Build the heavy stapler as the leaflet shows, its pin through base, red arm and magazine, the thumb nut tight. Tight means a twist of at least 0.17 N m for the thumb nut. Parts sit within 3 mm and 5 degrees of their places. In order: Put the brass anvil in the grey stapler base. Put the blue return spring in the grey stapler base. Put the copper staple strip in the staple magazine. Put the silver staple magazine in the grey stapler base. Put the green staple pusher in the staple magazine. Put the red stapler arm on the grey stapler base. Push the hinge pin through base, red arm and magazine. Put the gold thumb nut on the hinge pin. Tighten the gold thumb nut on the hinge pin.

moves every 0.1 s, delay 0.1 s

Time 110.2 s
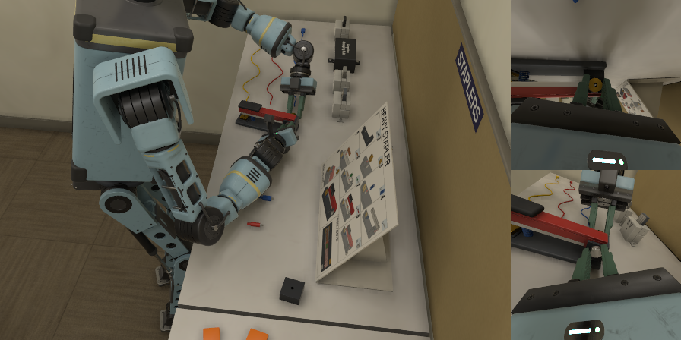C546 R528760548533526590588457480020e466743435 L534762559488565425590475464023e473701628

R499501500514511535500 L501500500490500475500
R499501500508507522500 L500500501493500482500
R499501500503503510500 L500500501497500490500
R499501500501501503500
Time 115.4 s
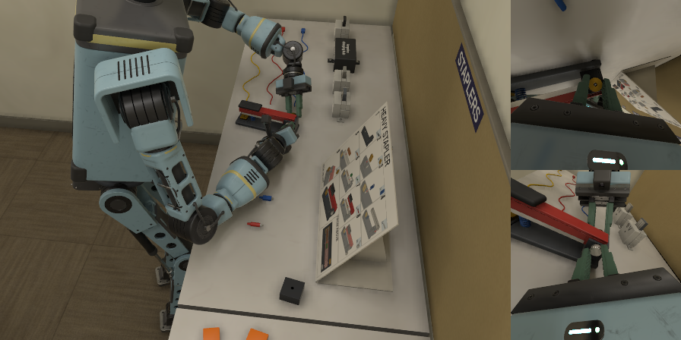C546 R529760547534527590582445486020e462745438 L534762559504558419582451469023e465705633

R500499501502502504500 L500500501499500495500
R500500501497498489500 L499501501503501507500
R501500500492494476500 L500500500506501516500
R501500500488491468500 L500501499509500522500
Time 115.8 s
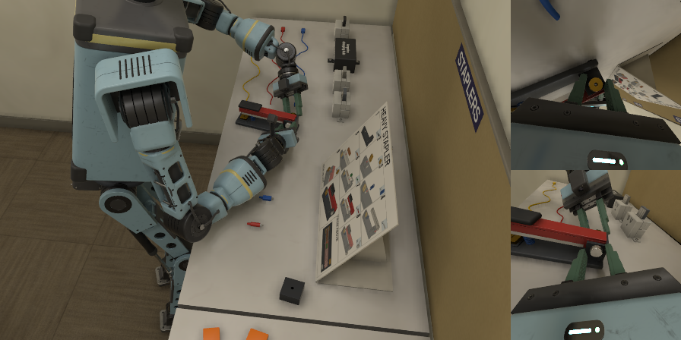C546 R528760548534526590587454480034e460745440 L534762559509555417577443471033e462707634

R501500500486490464500 L499501500510500524500
R500500500486490463500 L498501501509500525500
R499500500486489463500 L498500500509500524500
R500500500486489464500 L499500500509500524500
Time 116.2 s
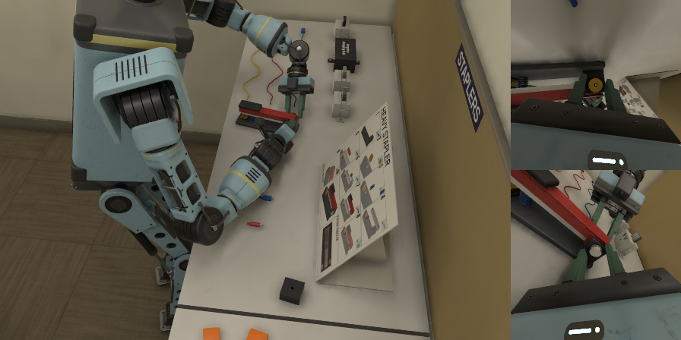C546 R529760548535526590553415504034e468742434 L534762559488565425591477465033e473701628

R501500500486490464500 L499500500509500524500
R500500500487490465500 L499501500508500523500
R500500500489492472500 L499500500507501518500
R500500500493495482466 L499500500505501512466
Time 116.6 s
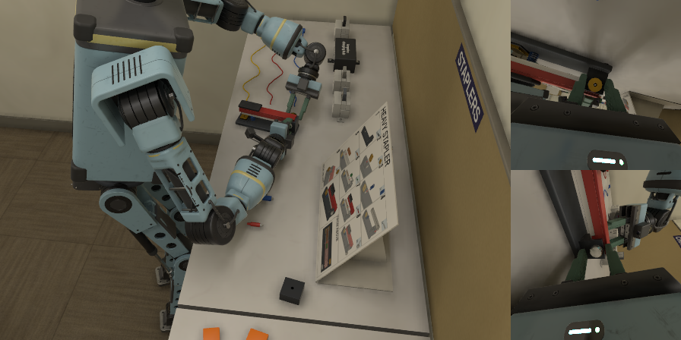C546 R529760548535526590499404528034e475738430 L533762559464566434593515465033e484698615

R500500500499499497500 L499500500501500501500
R499502500504503513500 L500501500496500489500
R498501501511508531500 L501501500492500479500
R499501501516512544500 L502500499489500472500
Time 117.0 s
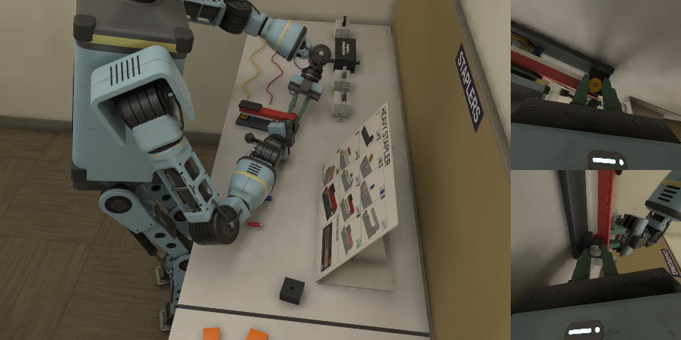C546 R529760547535525590491405530020e477737429 L533762559462566435592519465024e485698614

R499500501519514550500 L502500499488500470500
R498500501519515551500 L501499500489500469500e469509530
R499500501519515551500 L501499500489500469500
R499500501519514549500 L501499500489500470500
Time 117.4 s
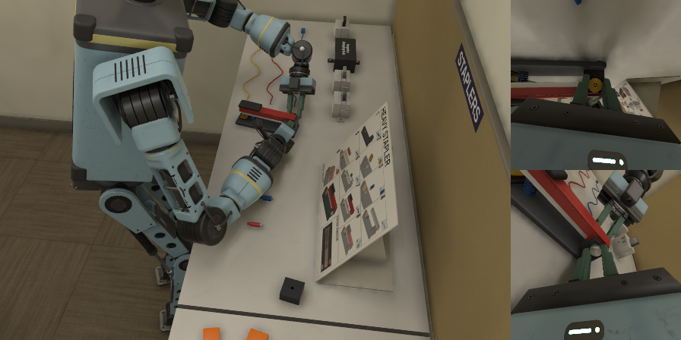C546 R529760547534526590557418502020e467742434 L534762559490565424590474466024e472701629

R500500501515511538500 L501499500491501475500
R500500501510507525500 L500499500494501482500
R500500500505504513500 L500499501496500490500
hold
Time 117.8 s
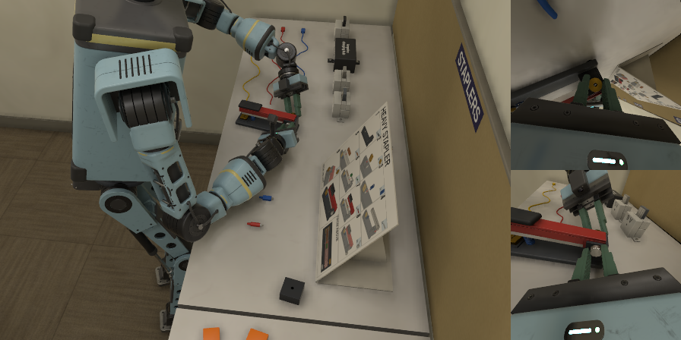C546 R529760548534526590589462477020e458746441 L534762559512553416574439472023e461707634

R500500501
hold
R500500501500500500514 L500501501501500501512
R501500501498498494500 L500501501502500506500
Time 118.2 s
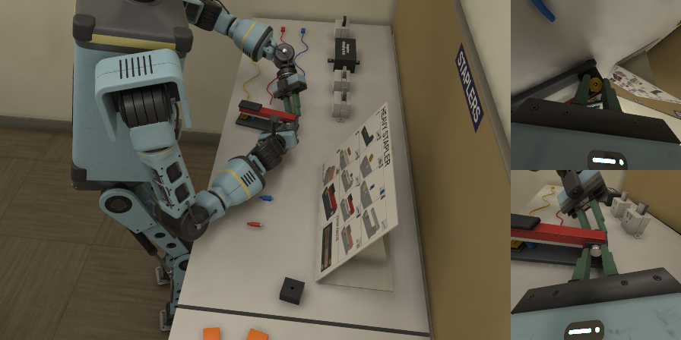C546 R529760548534526590590465476020e457746442 L534762559514552415572436473022e460708634

R501500502495496486500 L500501501503500512500
R502500501491494476500 L499501500506500518500
R501500501489491470500 L499501499509501523500
R500500501487490467500 L499500500510501526500
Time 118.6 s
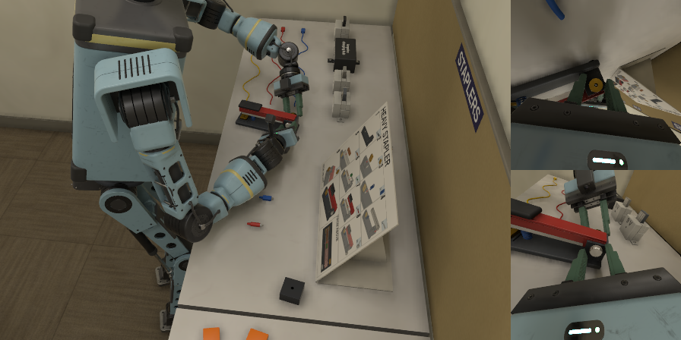C546 R529760548535526590582446484034e461745439 L534762559505558418581450470034e465705633

R500500501487490466500 L498501500510500526500
R500500501487490466500 L498501500510500526500
R500500501487490466500 L498501500510500526500
R500500501487490466500 L499501500510501526500
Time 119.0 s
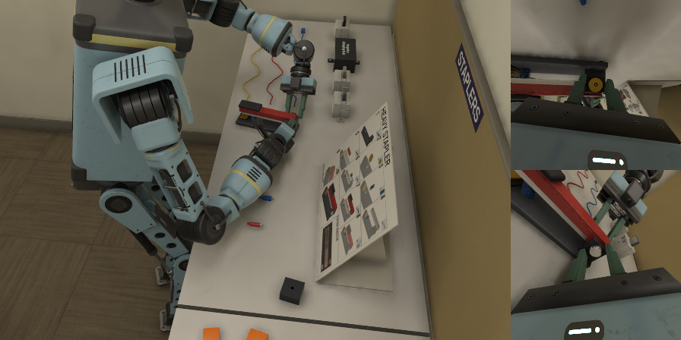C546 R529760548535526590545411508034e469741433 L534762559480566428593490465034e477699624

R500500500488491467500 L498500500510501525500
R500500499490493474500 L499500499508500520500
R500500500493495483466 L499500499505500514466
R500500501499499497500 L499501499500500502500
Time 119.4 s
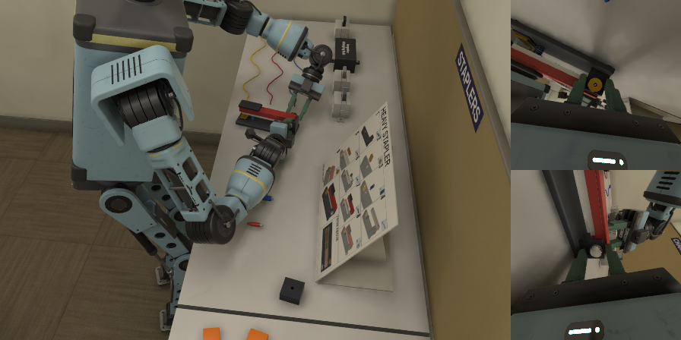C546 R529760548535526590498404528034e475738430 L533762560456565437590528466034e487697609

R500501500505503513500 L500501499496501489500
R499502500510508530500 L501501499492500478500
R498502500515512543500 L502500499489500472500
R497502501518513550500 L502499499488500469500
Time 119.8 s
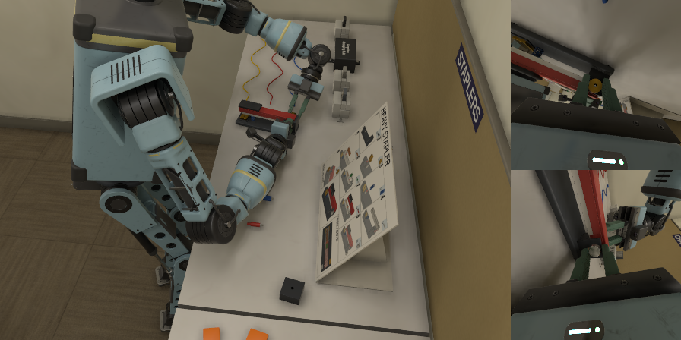C546 R530760548535525590514403521024e474739431 L533763560464566435592516465023e484697615

R499500502518513550500 L502498499489500470500
R500500501514510538500 L501498499491501475500
R500500501509507523513 L500498500493501482512
R501500501502502506500 L500499500498501496500
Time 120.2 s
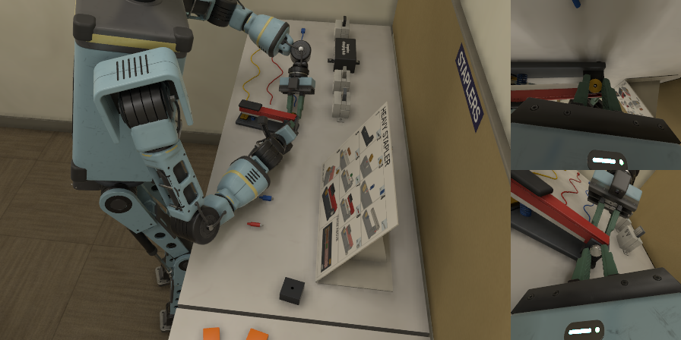C546 R529760548534526590572431493020e464744437 L534763559491565425590473466022e472701629

R501500501496497490500 L499499500502501509500
R501500500489492472500 L498500500506500520500
R500500500484488458500 L498500500510500527500
R500500501482486452500 L498500499512501530500
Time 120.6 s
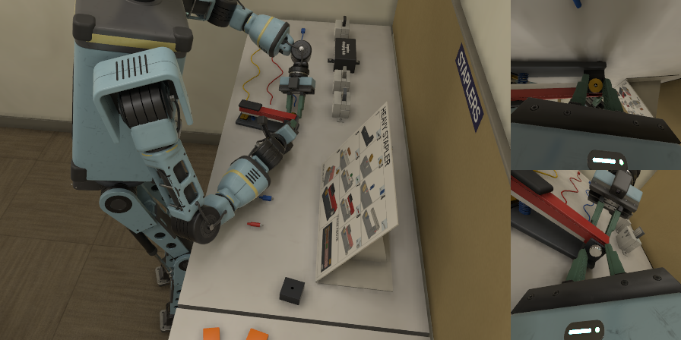C546 R529760548535526590561421500033e466743435 L534762559484566426592483465033e475700626

R500500500483487454500 L498500500511501530500
R500500500487490465500 L498501499509500524500
R500500500492494479466 L499500499506500516466
R500500500499499497500 L499500499501501503500
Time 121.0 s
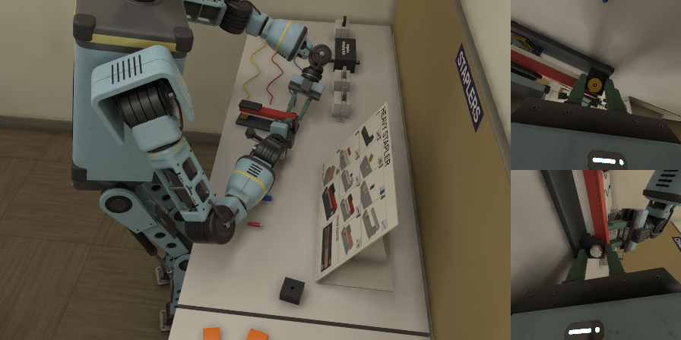C546 R529760548535525590499404528033e475738430 L533762560457565437590527466034e487697609

R500500500504503513500 L500500499496501490500
R499502500510508530500 L501501499492500479500
R498502500516512544500 L502500498489500472500
R496502501518514550500 L502499498488500469500
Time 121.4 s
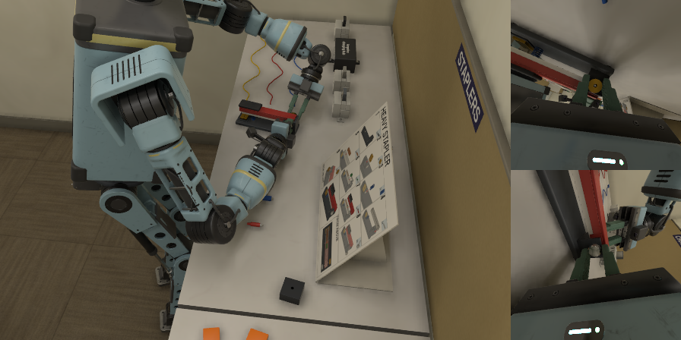C546 R530760548535525590514403522024e474739431 L533763560463566435592516465024e484697615

R499499502518514549500 L502498499488500470500
R500500501515511538500 L501498499490500475500
R500500501510507525500 L500499500494501484511
R501500501505503513500 L500500500499501497500
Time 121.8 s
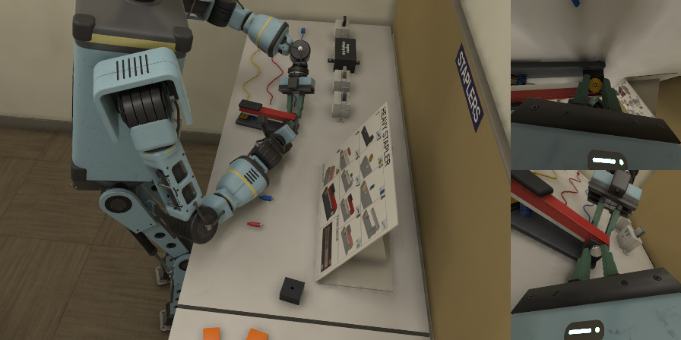C546 R529760548535526590571430492020e463744437 L534762559492564424590472467022e471701629

L499501500503500509500
L499501500507500520500
L498501500510501528500
L498501500511501530500
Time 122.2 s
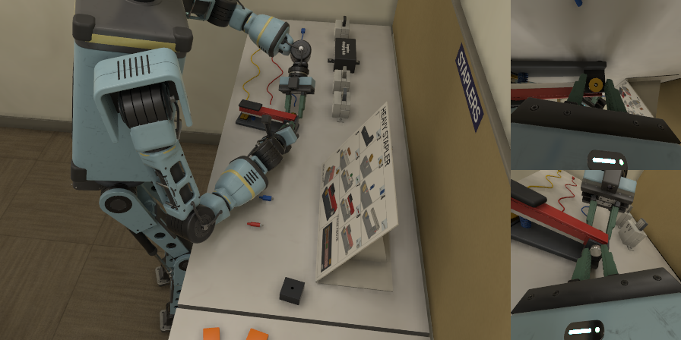C546 R529760548534526590578438488020e461745439 L534762559485566426592483465034e475700626

L498501500512500530500
L498500500510500525500
L499499500506501517466
L499501500502501505500
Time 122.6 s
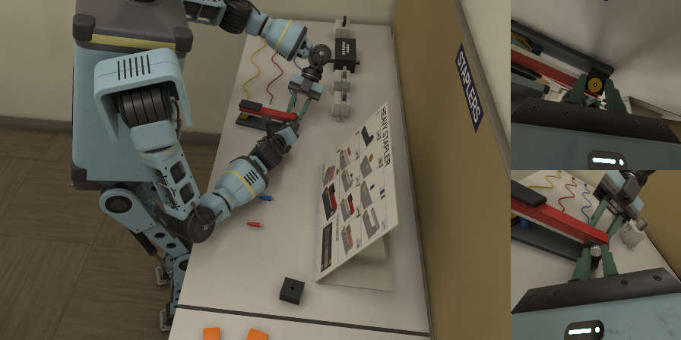C546 R529760548534526590578438488020e461745439 L533762560457565437590527466034e487697609

L500501499498500494500
L501501499494500486500
L501500499492500480500
L501499499492500478500
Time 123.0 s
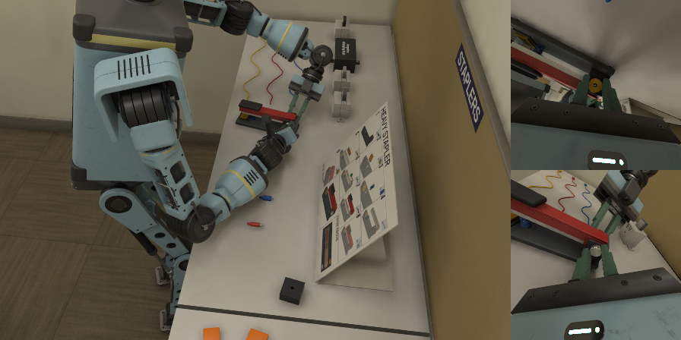C546 R529760548534526590578438488020e461744439 L533763560460565436591523466024e486697611

L501498499491500478500
L501499499491500478500e479503527
L501499499491501478500
L501500500492501478500
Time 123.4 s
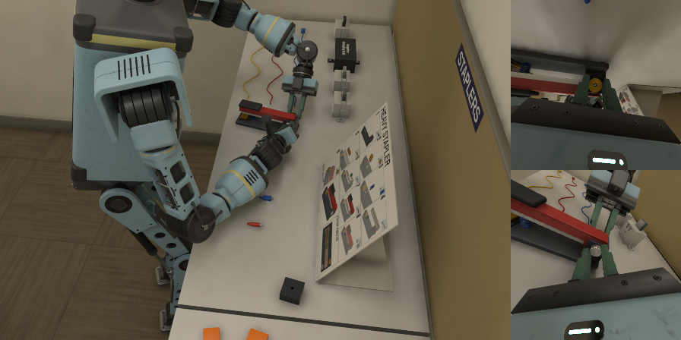C546 R529760548534526590578439488020e461745439 L534762559482566428593488465023e476698625

L501500500492500479500
L501500500492500478500
L500499500492500478500
L500499500493500482500
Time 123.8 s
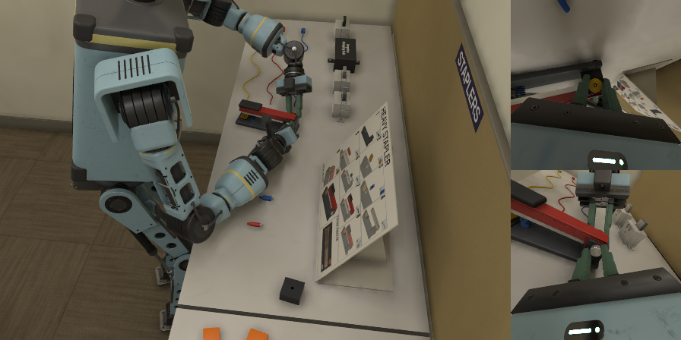C546 R529760548534526590578439488020e461745439 L534762559502560420584456469023e467703632

L500500500495501487500
L500501500497501493500
hold
hold
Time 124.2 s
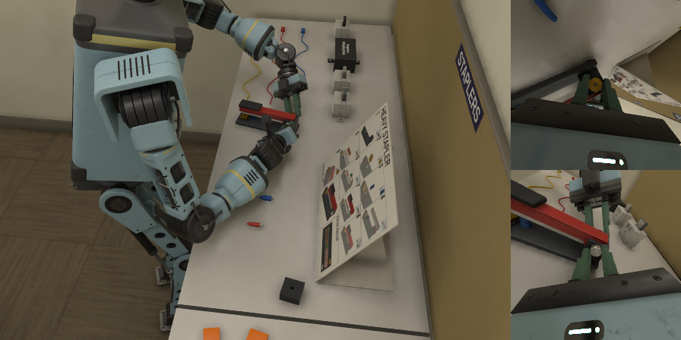C546 R529760548534526590578439488020e461745439 L534762559512552416574438472024e461707634

L500501501502500504510
L499502502504500511500
L500501501507500519500
L499500500510500526500
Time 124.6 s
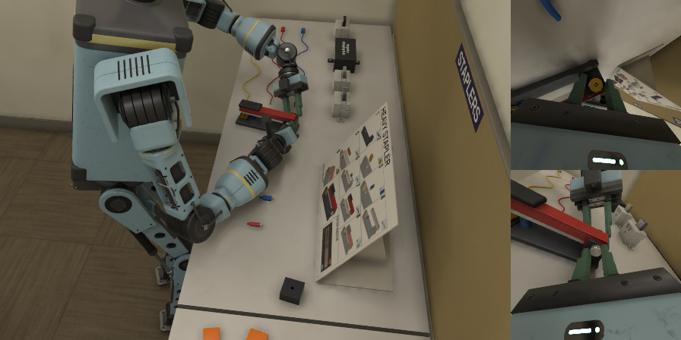C546 R529760548534526590578439488020e461745439 L534762559508555417578445471034e463705634

L499500501512500530500
L498501501512500530500
L499500501511500530500
L499500501510501529500
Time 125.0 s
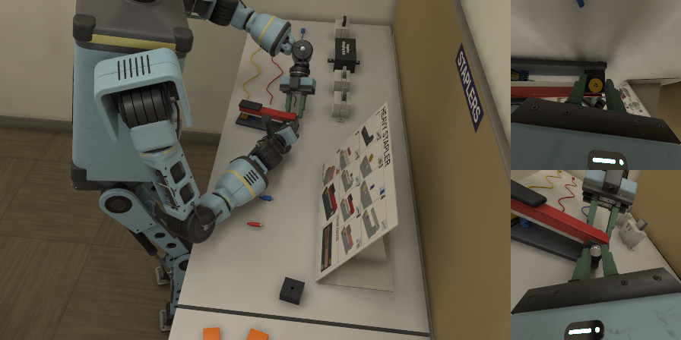C546 R529760548534526590578439488020e461745439 L534763559482566427593487465034e476698626

L499500500508501523500
L499500500506500515466
L499501501502500503500
L500500500497500491500
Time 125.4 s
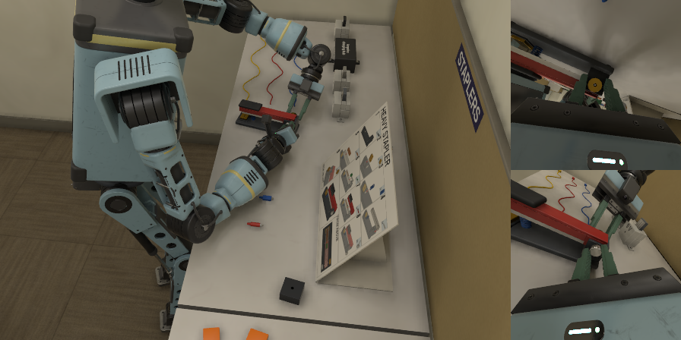C546 R529760548534526590578439488020e461745439 L533762560459565436591524466024e486697611

L501500500493500482500
L501500500491500476500
L502500500490501472500
L502499500489501472500
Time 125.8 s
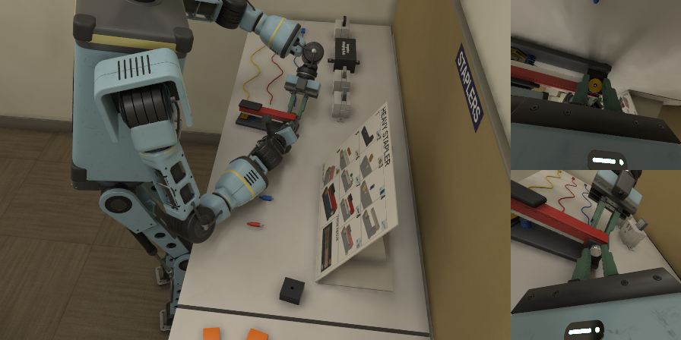C546 R529760548534526590578439488020e461745439 L533763559474567431594501465024e480697621

L501499500489501472500
L501499501489500472500
L501499501490500472500
L501498501489501471500
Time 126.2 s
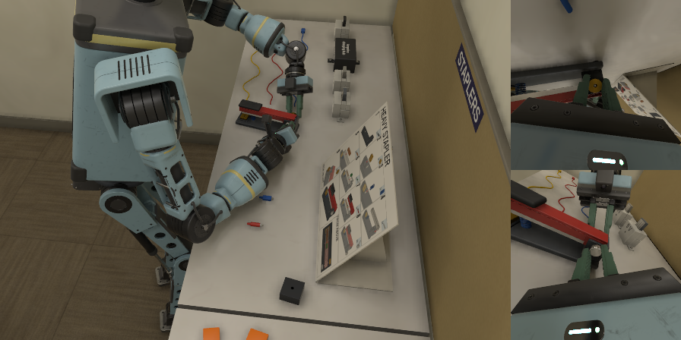C546 R529760548534526590578439488020e461745439 L534763559499561421586460468023e468702632

L500498501490501471500
L500499501490500472500
L500499501491499473500
L500499501492499475500
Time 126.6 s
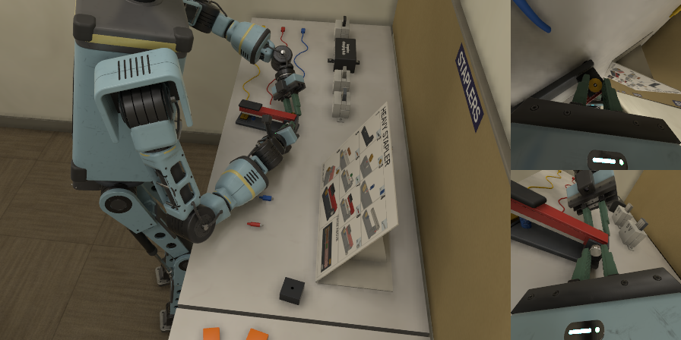C546 R529760548534526590578439488020e461745439 L535762559520543412562425477024e456712634

L500499501493500480500
L499500501495500486511
L499501501500500496500
L499501501503500507500
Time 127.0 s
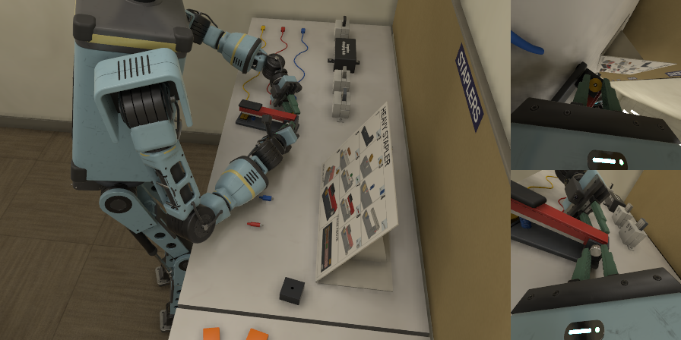C546 R529760548534526590578439488020e461745439 L535761559531526409538408486026e449720631

L500501500506500516500
L500501500508501522500
L499501501509501524500
L499501501509500525500
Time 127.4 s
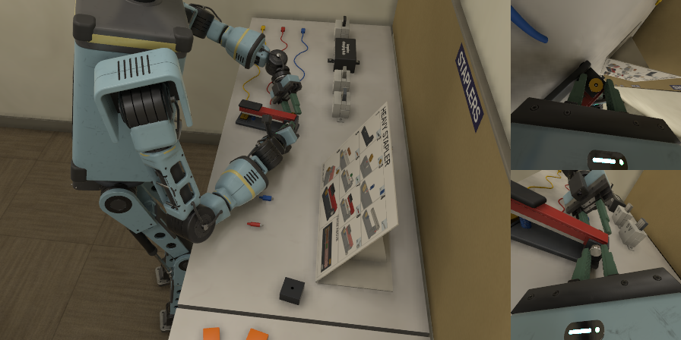C546 R529760548534526590578439488020e461745439 L535762559523540411556420479034e454714634

L499501501510500526500
L499501501510500526500
L499501501510500527500
L498501500510500527500
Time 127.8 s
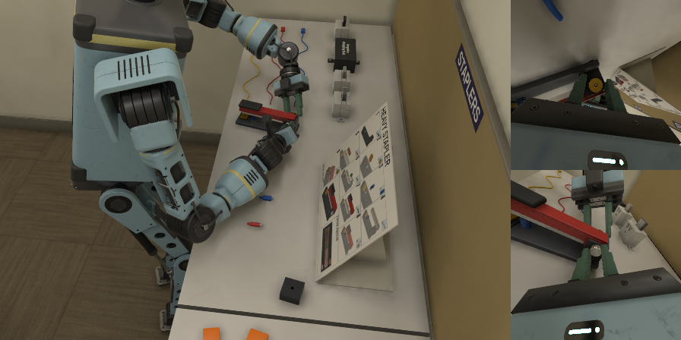C546 R529760548534526590578439488020e461745439 L534762559505558419581450469034e465704633

L499500500510500527500
L499500500510500527500
L499500500510500526500
L498500500510501525500
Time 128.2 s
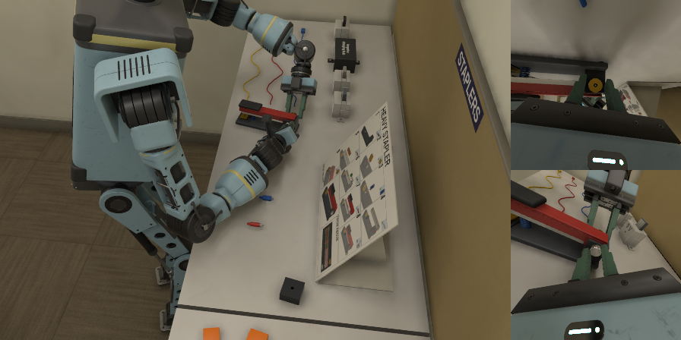C546 R529760548534526590578439488020e461745439 L534763560479566428593492465034e478698624

L498500500508501520500
L499500500505500514466
L500501500501500502500
L500501500497500491500
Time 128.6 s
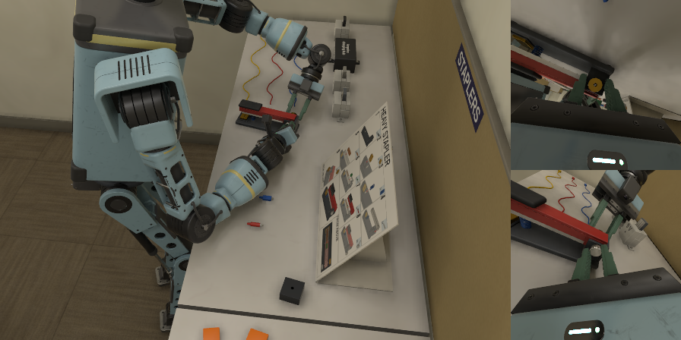C546 R529760548534526590578439488020e461745439 L533762560459565436591524466034e486697611

L500500500493500482500
L501500500491500476500
L502500500490500474500
L502499500489500473500
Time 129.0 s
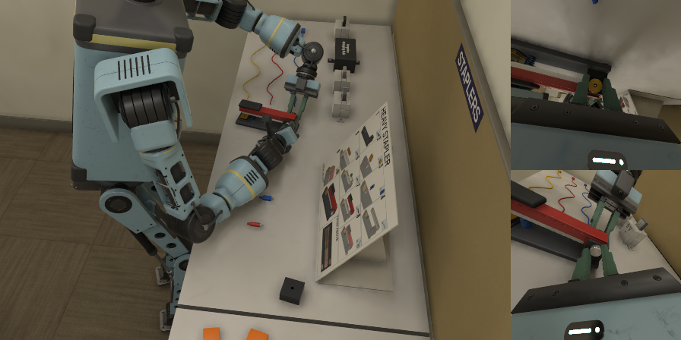C546 R529760548534526590578439488020e461745439 L533763560474567431594500465024e480697622

L501499500489501472500
L501499500490501472500
L501499501490501473500
L501498500489501472500
